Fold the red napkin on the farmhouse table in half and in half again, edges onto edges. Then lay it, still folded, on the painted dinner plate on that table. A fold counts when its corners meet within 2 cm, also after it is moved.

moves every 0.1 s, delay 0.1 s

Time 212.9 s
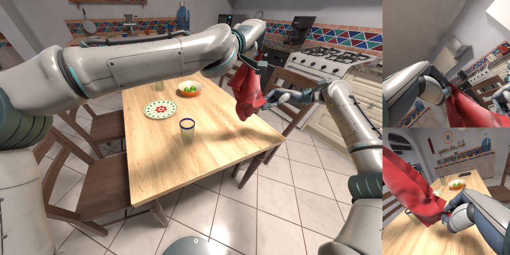C544 R579584370422557476467495594000t516546619i521558622m504554622r487552620l472554607e610580278 L546528360550562560461579452000t517454618i522441622m504445622r488447620l472445607e434527282

hold
hold
hold
hold
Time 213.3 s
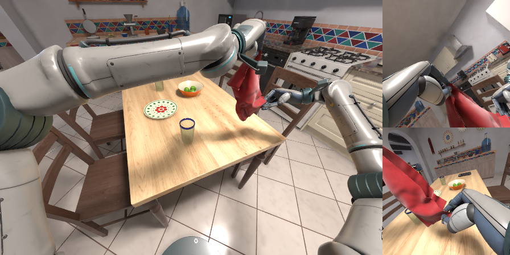C544 R579584370422557476467495594000t516546619i521558622m504554622r487552620l472554607e610580278 L546528360550562560461579452000t517454618i522441622m504445622r488447620l472445607e434527282

hold
hold
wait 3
R503496501502502498500e500504499 L499501499500499500500e502504496
R508491502505503496500 L498502498500497500500
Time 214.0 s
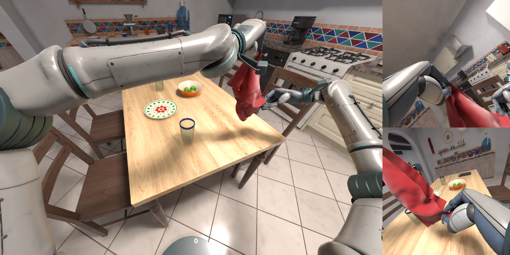C544 R580583370422558477468495595000t516546619i521558622m504554622r487552620l472554607e610580278 L546527360550562561461579452000t517454618i522441622m504445622r488447620l472445607e434526281

R513484502508505494500 L498503496499495501500
R516478503510506493500 L498504494498494502500
R518476504511507491500 L497506493498493502500
R519476505512507491500 L496507494498492501500
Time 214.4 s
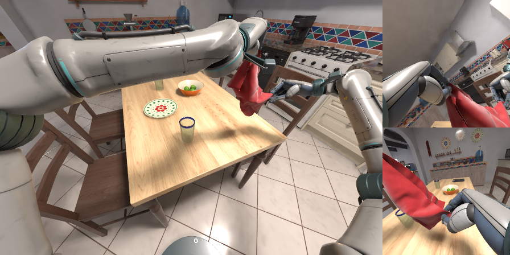C544 R587573373428569492475484596000t516546619i521557622m504554622r487552620l472554607e611576276 L544528358543564563464577447000t517454618i522441622m504445622r488447620l472445607e435523278

R518477504512507491500 L497507495497492501500
R517477504512506491500 L497507495497492502500
R515476503512505491500 L498509494497492502500
R512476503513503490500 L498511495497491502500
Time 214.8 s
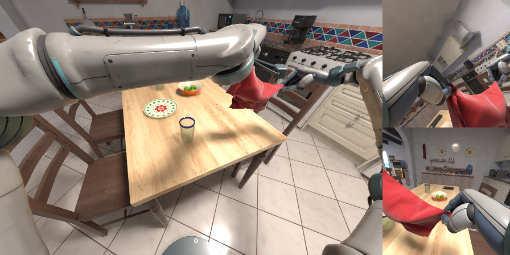C544 R594563375438578511480470593000t516546619i521557622m504554622r487552620l472554607e612573273 L542532356534568565469574440000t517454618i522441622m504445622r488447620l472445607e438520274

R509477502513502490500 L499512496496491502500
R507477502513501490500 L500513497496491502500
R507477502513501490500 L500513497496491502500
R507477502513501491500e499499501 L500513496496492502500
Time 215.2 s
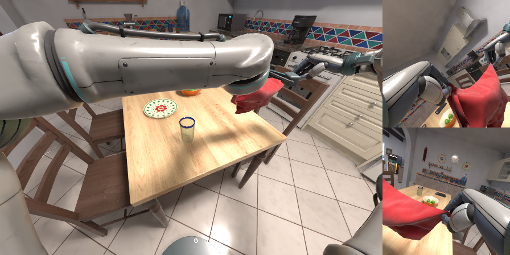C544 R599553377451582528476456586000t515546619i521557622m504554622r487552620l472554607e612570273 L542537354523572565476569432000t517454618i522441622m504445622r488447620l472445607e444517271

R507478501513500491500 L500512497496492501500
R506480502512500491500 L500512497496492501500
R505484502510501493500 L500509498497494501500
R504489501507501495500e501496497 L500506498498496501500
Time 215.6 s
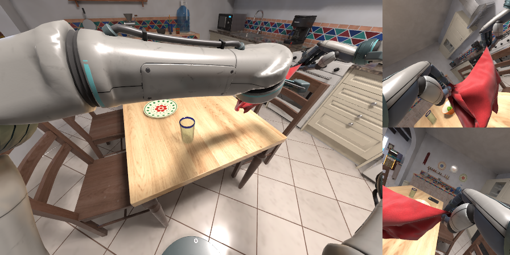C544 R602545378461582543470445578000t515546619i521557622m504554622r487552620l472554607e612569273 L541542353515576563483565426000t517454618i522441622m504445622r488447620l472445607e449516269

Re501496498 L500503499
hold
R500500500
hold
